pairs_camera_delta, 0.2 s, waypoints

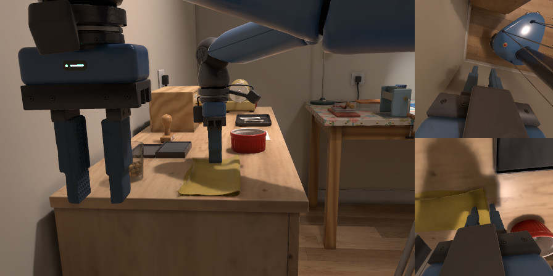R 18 41 828, 3 99 16, 1 -16 99, 27. L -98 43 332, 3 98 22, 100 -1 -7, 27. Camera 236, -3 -97 -22

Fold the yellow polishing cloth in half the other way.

R: position x=+0 y=+2 z=+1 grip=-7 | L: position x=-1 y=+0 z=+1
